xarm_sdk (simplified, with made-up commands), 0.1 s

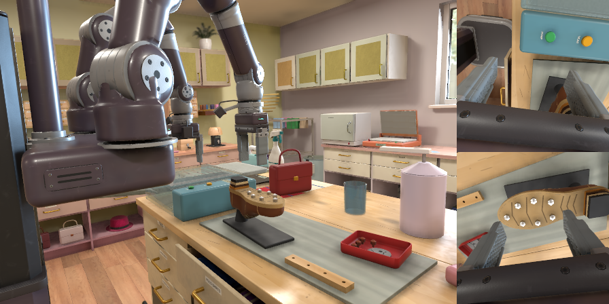R 413 -38 1039, 0 0 -100, 8 100 0, 80. L 337 234 1012, -1 0 -100, 100 -8 -1, 94. Base. Camera -96 -712 1178, 53 83 -14, 84 -54 -5
right.set_servo_cartesian([413.3, -38.2, 1039.3, -179.8, 0.3, 175.5])
right.set_gripper_position(726)
left.set_servo_cartesian([337.4, 234.0, 1011.9, -179.6, 0.1, 85.6])
left.set_gripper_position(847)
base.move(0.0, 0.0, 0.0)

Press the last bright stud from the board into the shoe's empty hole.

finish()
